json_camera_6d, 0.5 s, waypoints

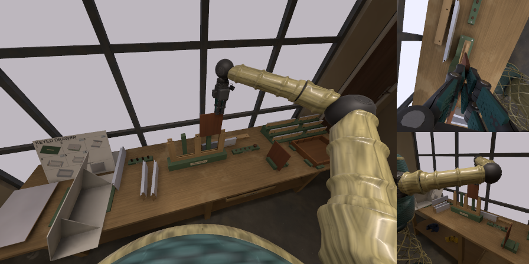R 123 -124 777, 0 75 66, 25 64 -73, 7. Base. Head -5 41. Camera 1674, 0 -76 -66
{"arm": {"position": [0.123, -0.124, 0.777], "rotation": [0.968, -0.165, 0.190, 0.251, 0.638, -0.728], "gripper": 0.007}, "base": [0.000, 0.000, 0.000], "head": [-0.079, 0.714]}

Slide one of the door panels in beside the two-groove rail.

{"arm": {"position": [0.122, -0.048, 0.843], "rotation": [0.968, -0.164, 0.189, 0.251, 0.637, -0.729], "gripper": 0.000}, "base": [0.000, 0.000, 0.000], "head": [-0.082, 0.715]}
